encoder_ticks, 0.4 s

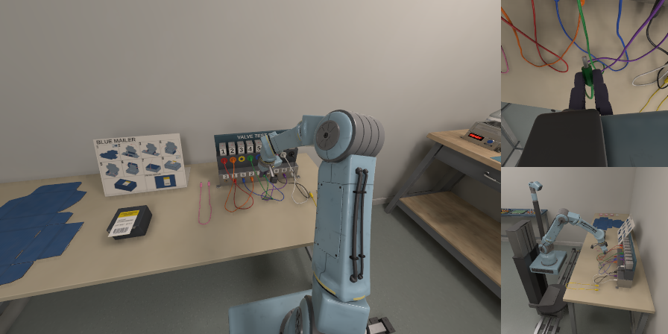R joints 22 31 29 100 -27 44 -18, 611 12 162, 25 10 -96, 35 -94 -1, 11. Torso joints 470. Base. Camera 25 170 671, 78 -14 -61, -17 -99 0
2294,2403,2383,3189,1737,2551,1841,11,470,0,0,2048

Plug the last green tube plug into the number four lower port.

2233,2494,2277,3057,1717,2567,1973,0,470,0,0,2048
